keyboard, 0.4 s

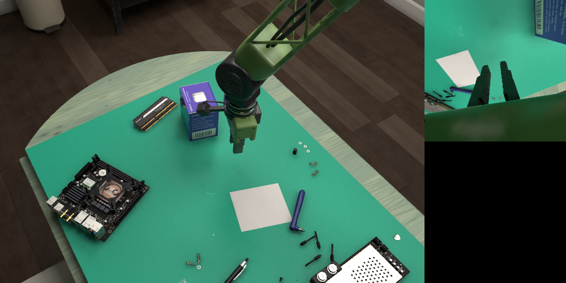R 74 803 630, -1 100 0, -21 0 98, 21. Base. Camera 884, 2 78 63, 100 -2 0

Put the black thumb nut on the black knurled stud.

> d89 w27 q13
